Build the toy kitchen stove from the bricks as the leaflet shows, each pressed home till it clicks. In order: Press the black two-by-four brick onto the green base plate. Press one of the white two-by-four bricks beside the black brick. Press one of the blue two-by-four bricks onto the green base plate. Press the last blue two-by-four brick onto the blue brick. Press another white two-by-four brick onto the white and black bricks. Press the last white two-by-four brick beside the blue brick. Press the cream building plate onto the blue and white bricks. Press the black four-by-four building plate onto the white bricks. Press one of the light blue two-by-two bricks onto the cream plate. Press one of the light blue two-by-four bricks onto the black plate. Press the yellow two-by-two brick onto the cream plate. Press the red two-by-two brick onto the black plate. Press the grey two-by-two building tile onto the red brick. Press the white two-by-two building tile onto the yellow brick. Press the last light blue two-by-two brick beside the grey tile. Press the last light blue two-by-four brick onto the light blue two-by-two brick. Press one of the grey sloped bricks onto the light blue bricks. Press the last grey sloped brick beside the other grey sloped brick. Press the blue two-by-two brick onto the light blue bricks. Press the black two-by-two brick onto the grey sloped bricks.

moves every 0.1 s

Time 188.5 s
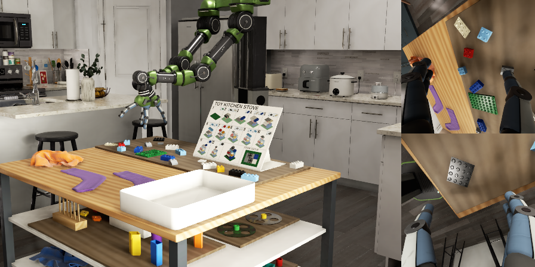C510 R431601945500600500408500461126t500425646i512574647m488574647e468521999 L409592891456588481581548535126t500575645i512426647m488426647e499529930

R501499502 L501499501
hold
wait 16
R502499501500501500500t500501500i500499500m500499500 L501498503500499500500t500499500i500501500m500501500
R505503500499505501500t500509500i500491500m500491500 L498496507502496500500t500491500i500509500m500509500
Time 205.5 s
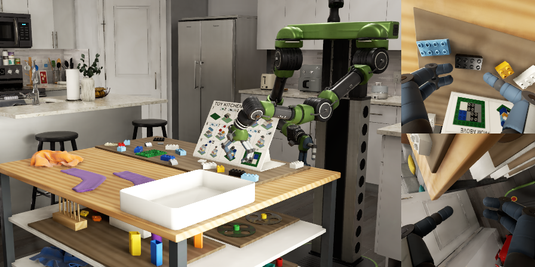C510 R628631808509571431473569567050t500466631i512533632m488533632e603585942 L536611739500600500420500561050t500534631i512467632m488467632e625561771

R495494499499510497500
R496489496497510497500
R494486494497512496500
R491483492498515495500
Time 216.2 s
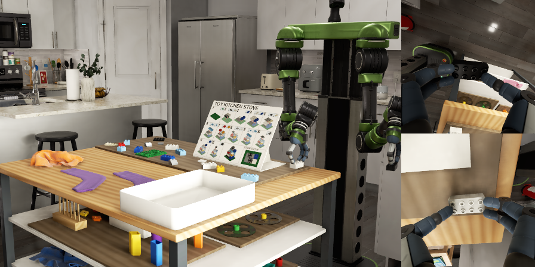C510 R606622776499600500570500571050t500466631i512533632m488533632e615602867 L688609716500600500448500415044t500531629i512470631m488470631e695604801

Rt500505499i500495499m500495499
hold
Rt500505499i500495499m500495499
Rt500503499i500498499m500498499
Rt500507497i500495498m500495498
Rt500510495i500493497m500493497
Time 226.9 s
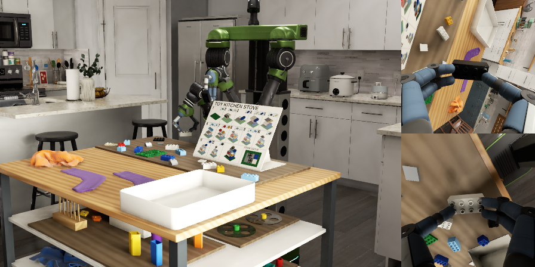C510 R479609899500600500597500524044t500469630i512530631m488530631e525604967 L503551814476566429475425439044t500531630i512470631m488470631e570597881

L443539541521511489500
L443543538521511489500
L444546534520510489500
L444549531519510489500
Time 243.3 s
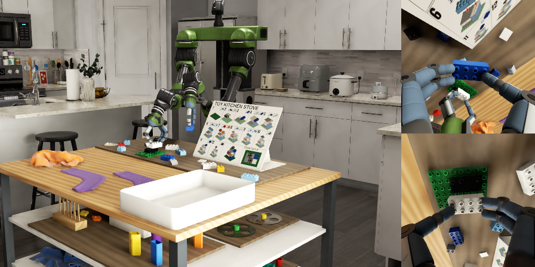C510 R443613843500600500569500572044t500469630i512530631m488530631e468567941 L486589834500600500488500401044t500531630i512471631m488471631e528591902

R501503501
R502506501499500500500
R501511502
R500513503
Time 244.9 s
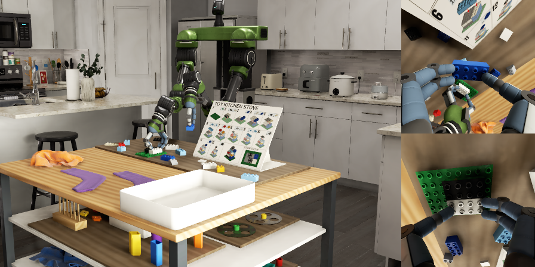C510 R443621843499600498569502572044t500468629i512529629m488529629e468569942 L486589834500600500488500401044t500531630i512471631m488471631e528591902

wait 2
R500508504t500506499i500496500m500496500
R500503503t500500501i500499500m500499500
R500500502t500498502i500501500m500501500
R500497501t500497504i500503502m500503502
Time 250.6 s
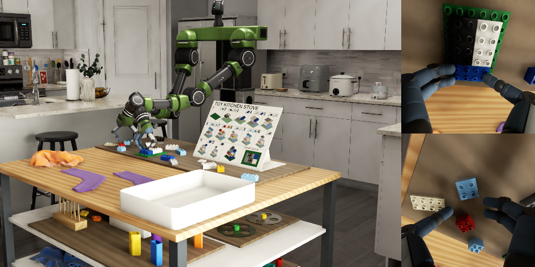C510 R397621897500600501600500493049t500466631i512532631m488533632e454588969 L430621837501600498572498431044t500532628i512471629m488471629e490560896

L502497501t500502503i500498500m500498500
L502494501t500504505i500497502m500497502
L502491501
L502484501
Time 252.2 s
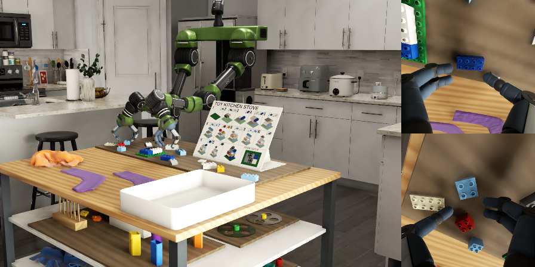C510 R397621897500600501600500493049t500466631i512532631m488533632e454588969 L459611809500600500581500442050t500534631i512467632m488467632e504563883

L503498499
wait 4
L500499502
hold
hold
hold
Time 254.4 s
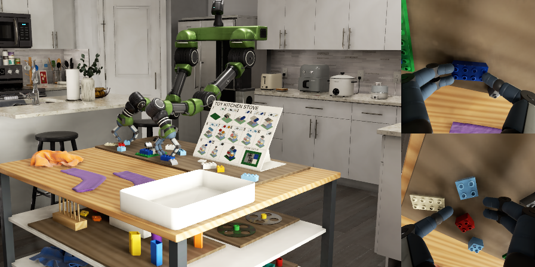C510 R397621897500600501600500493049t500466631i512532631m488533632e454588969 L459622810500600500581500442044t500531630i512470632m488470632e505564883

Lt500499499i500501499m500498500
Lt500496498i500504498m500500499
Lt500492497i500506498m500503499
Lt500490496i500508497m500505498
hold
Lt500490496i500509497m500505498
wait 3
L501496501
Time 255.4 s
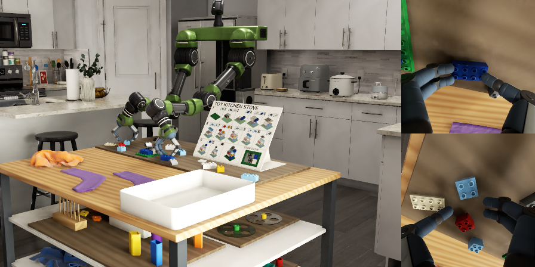C510 R397621897500600501600500493049t500466631i512532631m488533632e454588969 L459622810500600500581500442044t500530629i512469631m488470631e505564883

L501493502
L501489502
L501486502
L500479501
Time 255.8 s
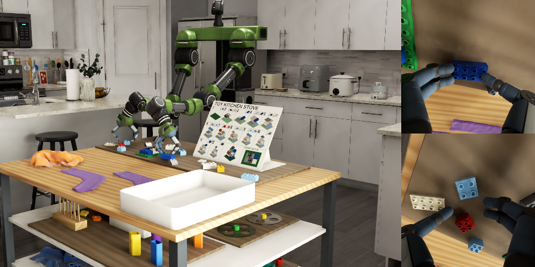C510 R397621897500600501600500493049t500466631i512532631m488533632e454588969 L459619810500600500581500442044t500530629i512469631m488470631e505564883

L499473503
L489471511500502500500
L478474522500504500500
L465480533500506500500
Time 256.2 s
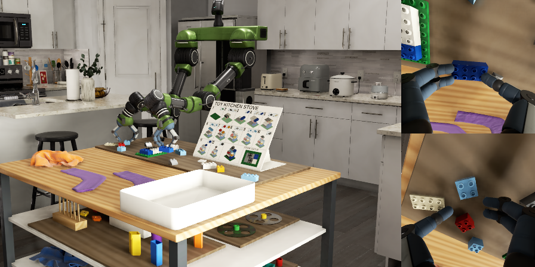C510 R397621897500600501600500493049t500466631i512532631m488533632e454588969 L456611812500600500580500440044t500530629i512469631m488470631e503564884

L456484540500507500500
L452489545500508500500
L452493545500508500500
L459500541500506500500
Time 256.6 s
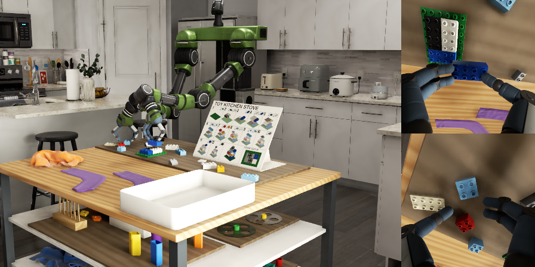C510 R397621897500600501600500493049t500466631i512532631m488533632e454588969 L440606827500600500574500433044t500530629i512469631m488470631e496562891

L468506534
L480509524
L489508514500501501500
L496504507
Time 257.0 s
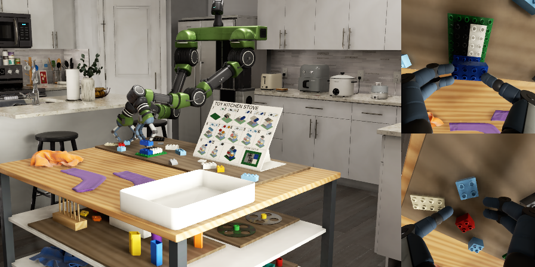C510 R397621897500600501600500493049t500466631i512532631m488533632e454588969 L431609836500600500573500431044t500530629i512469631m488470631e491560895

hold
hold
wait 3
L502499500
hold
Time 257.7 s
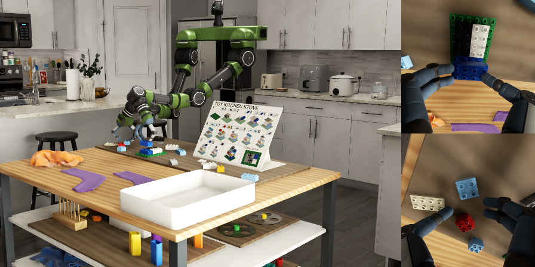C510 R397621897500600501600500493049t500466631i512532631m488533632e454588969 L431609836500600500572500431044t500530629i512469631m488470631e491561896

hold
hold
L501504502500501499500
L500510503500501498500
L500513503
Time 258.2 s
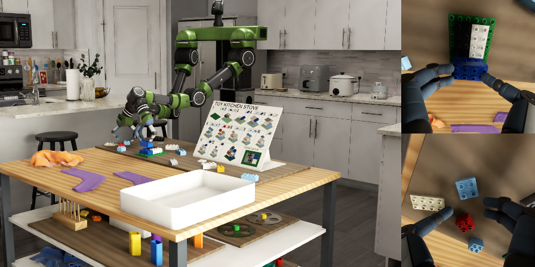C510 R397621897500600501600500493049t500466631i512532631m488533632e454588969 L431611837501600500572500430044t500530629i512469631m488470631e491561896

L500511502
L501508501
L501506501
L502506501
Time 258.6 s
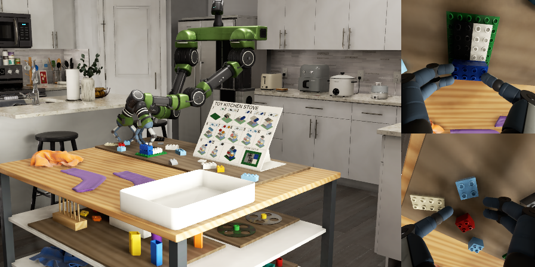C510 R397621897500600501600500493049t500466631i512532631m488533632e454588969 L431615837501600500572499430044t500530629i512469631m488470631e491560896

L502507502
L503511502
L503513503
L503515503500500499500
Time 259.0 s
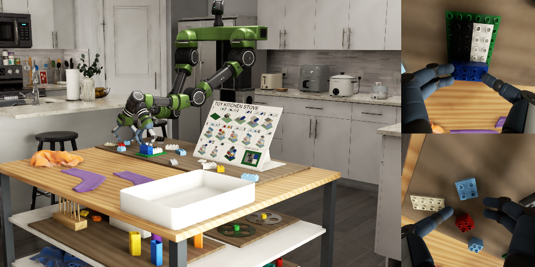C510 R397621897500600500600500493049t500466631i512532631m488533632e454588969 L431616837501600499572499430044t500530629i512469631m488469630e491560896

L503514503
L504514503
hold
hold
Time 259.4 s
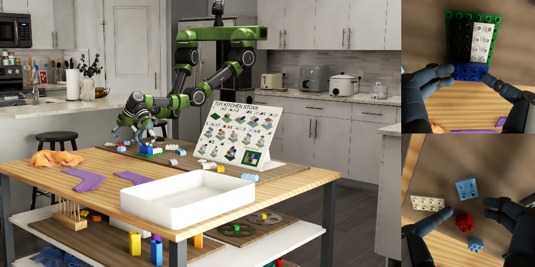C510 R397621897500600500600500493049t500466631i512532631m488533632e454588969 L431616837501600499571498430044t500531628i512470630m488470629e491560896

L504515504
L505517504
L505519504
L505520504
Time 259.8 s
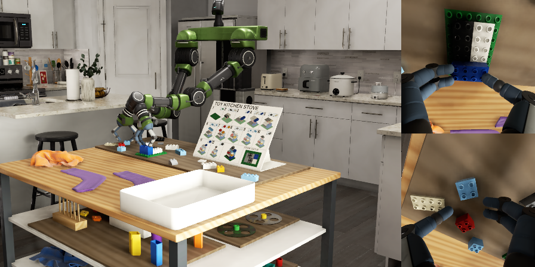C510 R397621897500600500600500493049t500466631i512532631m488533632e454588969 L431616837501600498571498430044t500531628i512470629m488470629e491560896

hold
hold
hold
L504512503t500494499i500505500m500503500
L503505502t500500501i500501500m500501500
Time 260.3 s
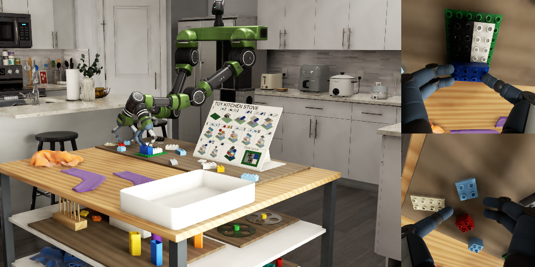C510 R397621897500600500600500493049t500466631i512532631m488533632e454588969 L431616837501600498571498430044t500531628i512470629m488470628e491560896

L502500501t500502502i500499501m500499502
L502496501t500503504i500498503m500498504
L502493501
L502490501
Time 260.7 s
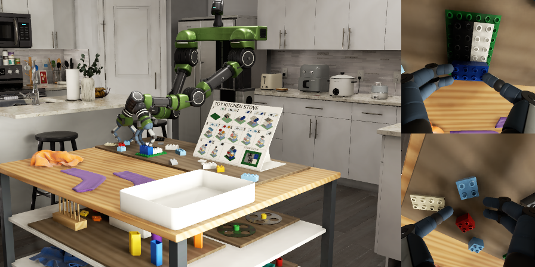C510 R397621897500600501600500493049t500466631i512532631m488533632e454588969 L431616837502600500571498430048t500533631i512468631m488468631e491560896

L502483501i500499502
L501478501t500501501i500499502m500499501
L501482501i500499502
Lt500501501i500499501m500498501
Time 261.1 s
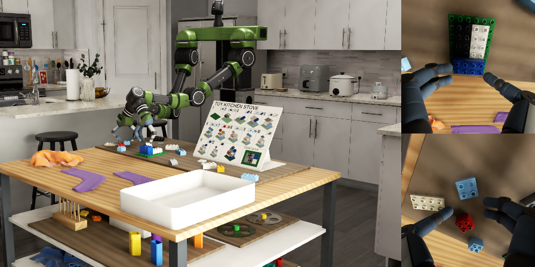C510 R397621897500600501600500493049t500466631i512532631m488533632e454588969 L431610837502600500571498430051t500535632i512467633m488467633e491560896

L501497501m500499501
L501498501m500499501
hold
hold
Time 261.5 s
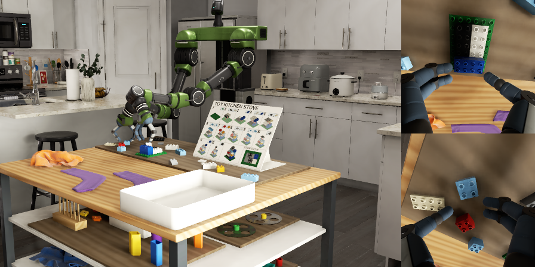C510 R397621897500600501600500493049t500466631i512532631m488533632e454588969 L431609837502600500571498430053t500535633i512466634m488466634e490560896

R501497501 L501497501
R501492501e499491499 L501492501e499490499
R501485500e499484499 L501485501e499483499
R500478500e499477499 L501478501e499476499
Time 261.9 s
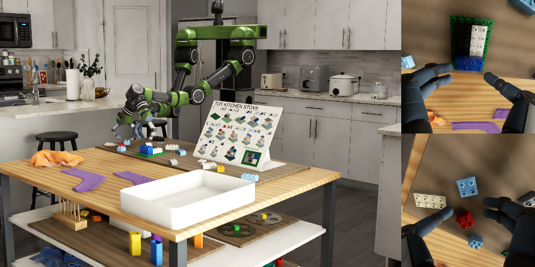C510 R397618897500600501600500493049t500466631i512532631m488533632e454586969 L431606837502600500571498430053t500535633i512466634m488466634e490558896

R501473501e498474498 L502474502e499474499
R501469501e498473498 L502469501e499472499
R501469501e498472498 L501469501e499471499
R501472501e498473498 L501471501e499471498
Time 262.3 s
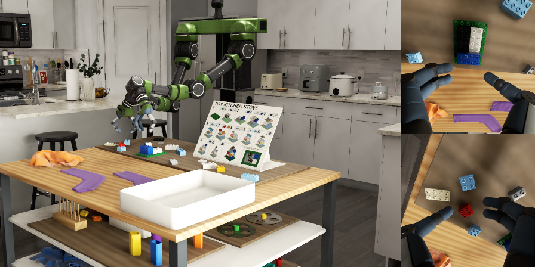C510 R397608897500600500600500493049t500466631i512532631m488533632e454578969 L431596837502600500571498430053t500535633i512466634m488466634e490550896

R500475501e499473499 L501475501e499472499
R500475501e499473499 L501475501e499472499
R501474501e499473499 L501474501e499472499
R501474501e499473499 L501474501e499472499
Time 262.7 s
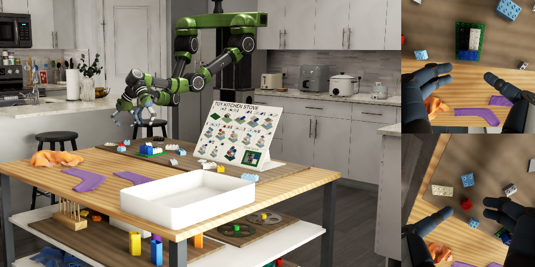C510 R397599897500600501600500493049t500466631i512532631m488533632e454569969 L431587837502600500571498430053t500535633i512466634m488466634e490541896

R501475501e499473499 L502475501e499472499
R501474501e499473499 L502474501e499471499
R501473501e499472498 L501473501e499471499
R501474501e499473498 L501473501e499471499
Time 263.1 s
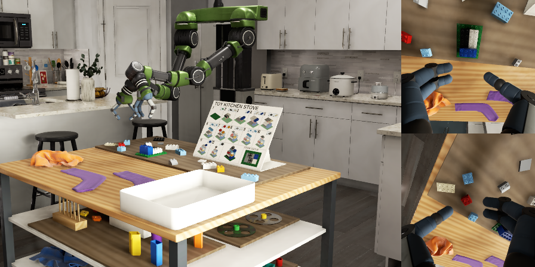C510 R397590897500600501600500493049t500466631i512532631m488533632e454560969 L431578837502600500571498430053t500535633i512466634m488466634e490532896

R501474500e499473498 L501474501e499471499
R501474500e499473498 L501474501e499471499
R501474501e499473498 L501474501e499471499
R501474501e498473499 L501473501e499471499
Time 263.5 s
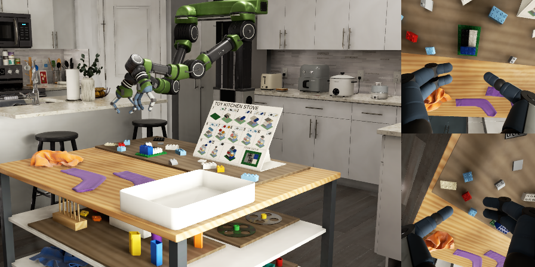C510 R397582897500600501600500493049t500466631i512532631m488533632e454551969 L431570837502600500571498430053t500535633i512466634m488466634e490523896

R501474501e498473499 L501474501e499471499
R500475501e498473499 L502475501e499472499
R500474501e498473498 L502474501e499472499
R501475501e499473499 L502475501e499472499
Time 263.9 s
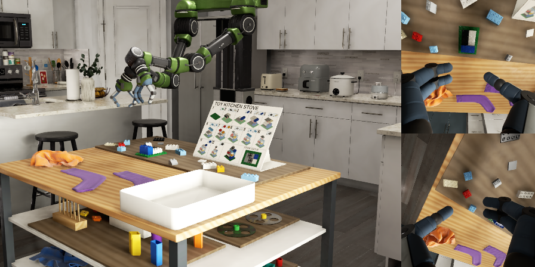C510 R397573897500600501600500493049t500466631i512532631m488533632e454543969 L431561837502600500571498430053t500535633i512466634m488466634e491515896

R501478501e499474499 L501478501e499471499
R501485501e499478500 L501485501e499476499
R501492501 L501492502
hold
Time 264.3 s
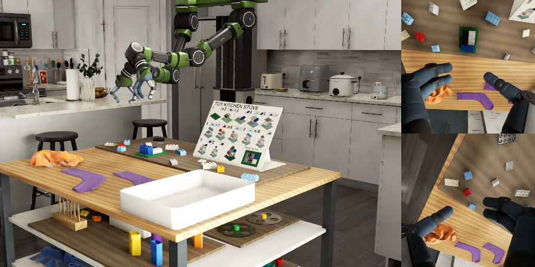C510 R397568897500600501600500493049t500466631i512532631m488533632e454536969 L431556837502600500571498430053t500535633i512466634m488466634e491507896

L501498501
hold
hold
hold
hold
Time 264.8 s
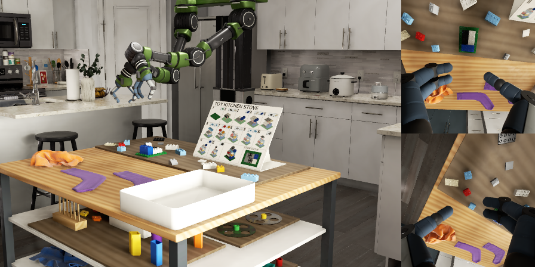C510 R397568897500600501600500493049t500466631i512532631m488533632e454536969 L431556837502600500571498430053t500535633i512466634m488466634e491507896

B500502500
B500507500
B500514500
B500520500
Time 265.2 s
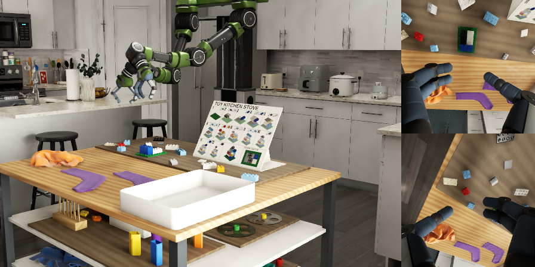C510 R399569895500600500600500493049t500466631i512532631m488533632e456536967 L433556835502600499571498430053t500535633i512466634m488466634e493507894

B500525501
B500530501
B500536501
B500541500
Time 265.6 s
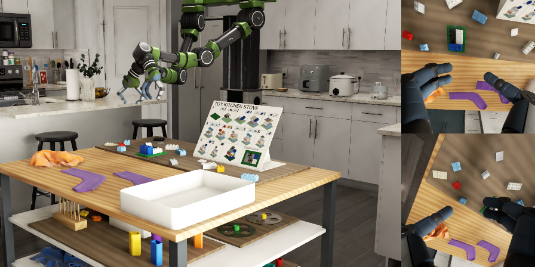C510 R409568885500600500600500493049t500466631i512532631m488533632e465536958 L444556825502600500572498430053t500535633i512466634m488466634e502507885

B500545500
B500549500
B499554501
B499558501
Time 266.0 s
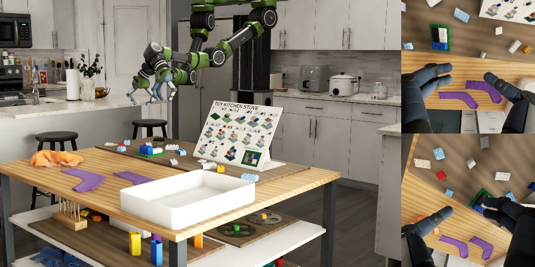C510 R425569870500600500600500493049t500466631i512532631m488533632e480536944 L459556810502600499572498430053t500535633i512466634m488466634e517507871

B500561501
B500564501
B500567501
B500569501
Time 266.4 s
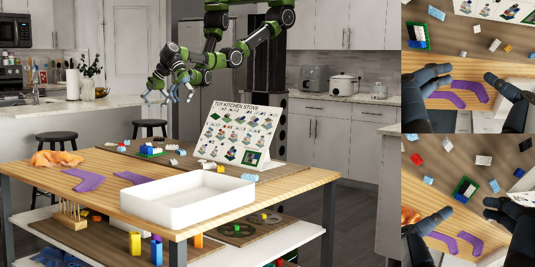C510 R445568850500600500600500493049t500466631i512532631m488533632e500536926 L480556791502600500572498430053t500535633i512466634m488466634e536507853

B500570501
B499571501
B499571501
B500572501
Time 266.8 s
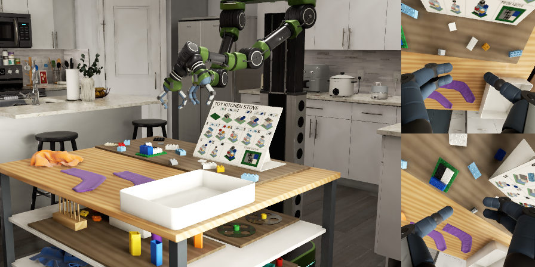C510 R467568829500600501600500494049t500466631i512532631m488533632e522536905 L502556770502600500572498431053t500535633i512466634m488466634e559507832

B500572501
B500571501
B500569501
B500568501
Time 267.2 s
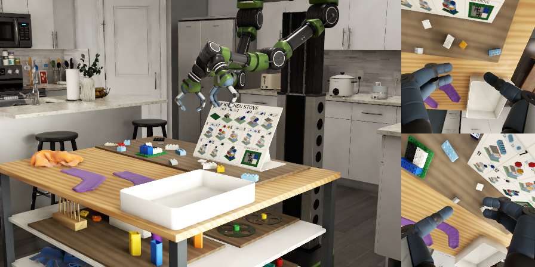C510 R490568808500600501600500494049t500466631i512532631m488533632e543536884 L524556749502600500572499431053t500535633i512466634m488466634e581507811

B500566501
B499563501
B499560501
B500556501
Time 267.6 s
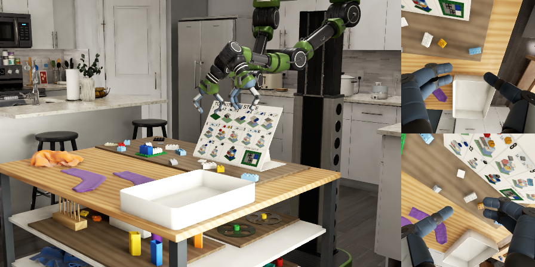C510 R509568790500600501600500494049t500466631i512532631m488533632e563536866 L544556731502600500572499431053t500535633i512466634m488466634e601507793

B500552501
B500548501
B500544500
B500539500
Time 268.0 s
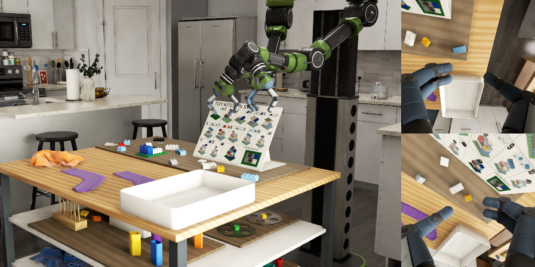C510 R524568776500600501600500494049t500466631i512532631m488533632e578536851 L559556717502600500573499431053t500535633i512466634m488466634e616507779

B500534500
B500529501
B500523500
B500517500
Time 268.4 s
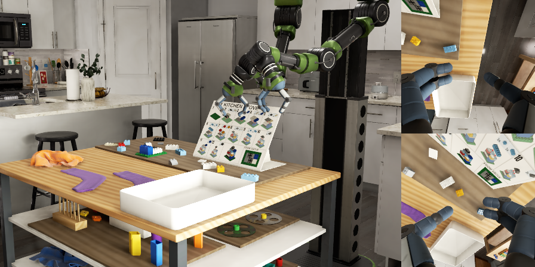C510 R533568768499600501600501494049t500466631i512532631m488533632e588536843 L568556709502600500573499431053t500535633i512466634m488466634e625507770

B500511500
B500506500
hold
hold
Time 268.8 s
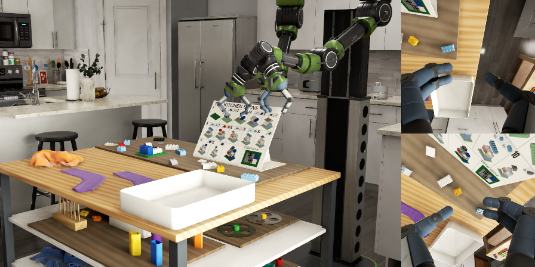C510 R534568767500600501600500494049t500466631i512532631m488533632e590536840 L569556708502600500573499431053t500535633i512466634m488466634e628507768

hold
hold
hold
R494508499500497500500 L511502507500504501500t500498498i500501498m500502498
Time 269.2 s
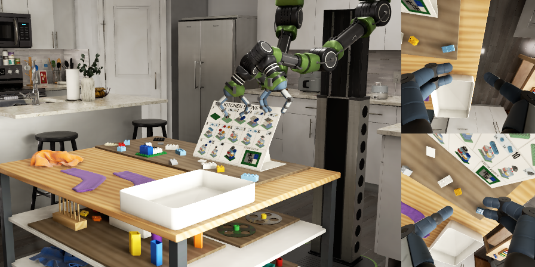C510 R534568767500600501600500494049t500466631i512532631m488533632e590536840 L569556708502600500573498431053t500535632i512466634m488466634e628507768

R486520498500494500500 L521504514500510502500t500490497i500510497m500510497
R473535497501490499500 L536507526500516503500t500488497i500512497m500512497
R465545497502488498500 L547508534499519503500t500490498m500511498
R460553497503486498500 L553508541499520502500t500494499i500506499m500506499
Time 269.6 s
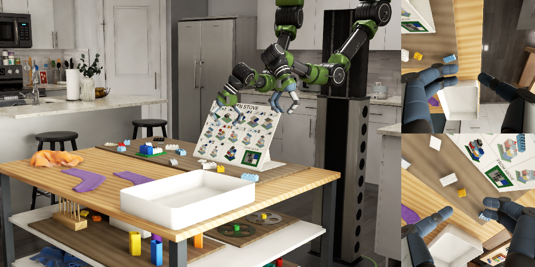C510 R524581766501600503600498506049t500466631i512532631m488533632e587534840 L581559716498600499559500419030t500524629i512477631m488477631e639524775

R459556498504485497500 L554508544499519501500t500495500i500505500m500505500
R462556499504486496500 L551506544499517500500t500499500i500501500m500501500
R465555501504487496500 L548506543499515499500t500499500i500501500m500501500
R475549507500488499500 L546505543499513499500t500498499i500502499m500502499
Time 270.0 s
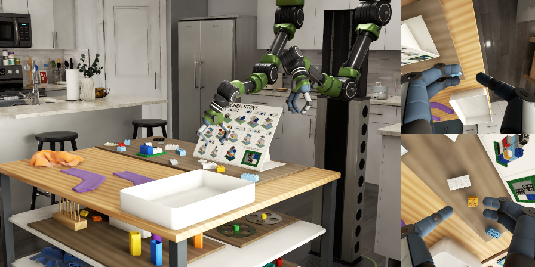C510 R511600765506599509597493522049t500466631i512532631m488533632e577526834 L598561730497600498542499409025t500522629i512479631m488479631e657540788

R485542514494489503500 L547504545499513499500t500499500i500501500m500501500
R495530517491491505500 L549503547500512499500t500498499i500502499m500502499
R500517515492495505500 L551502549500512499500t500500501i500501500m500501500
R502506509495497503500 L551502549500512500500t500498500
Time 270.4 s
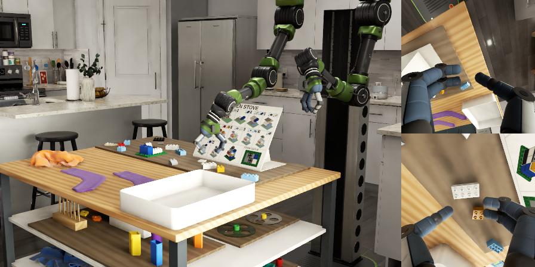C510 R509610770501600501595499531049t500466631i512532631m488533632e577530840 L615562746497600497528498404022t500520629i512481630m488481630e675548800

L550502548500512500500t500495498i500503499m500503499
L548502547501511500500t500499500i500500501m500500501
L547500547501509499500i500500501m500501501
L542498544502507498500m500500501
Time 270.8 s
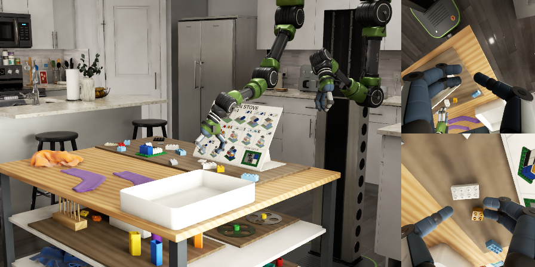C510 R509611770500600500595500532049t500466631i512532631m488533632e577531841 L631563762497600498516498401020t500518629i512482631m488482631e695551812

L536496539502505497500
L526496529
L517496519502501498500
L508498510
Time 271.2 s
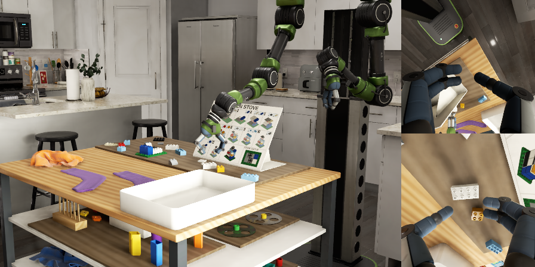C510 R509610770500600500595500532049t500466631i512532631m488533632e577531841 L640561772499600499512499401020t500519629i512482631m488482631e707550816

hold
L501500502
hold
hold
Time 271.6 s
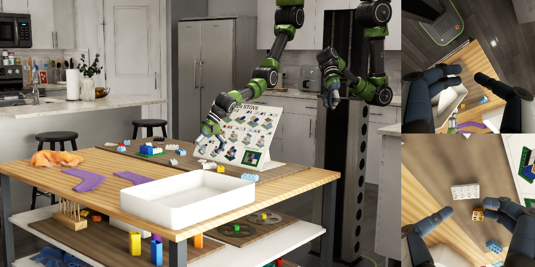C510 R509611770500600500595500532049t500466631i512532631m488533632e577531841 L640561772500600500512500401020t500519629i512482631m488482631e707550816

hold
hold
hold
L500500501
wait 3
